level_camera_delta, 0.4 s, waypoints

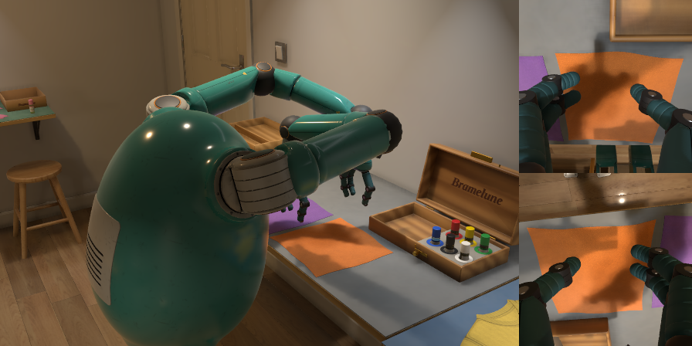R 76 675 1384, 0 100 0, -47 0 89, 55, tips 0 -37 145, 12 36 147, -12 36 147. L 266 677 1481, 0 100 2, 46 1 -89, 56, tips 0 37 145, 12 -36 146, -12 -36 146. Base. Camera 796, -1 37 93, 100 2 0

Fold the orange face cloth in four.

R500500501500500500501t500500500i500501500m500501500 L500501501500500500499t500499500i500500500m500500500 B495490500
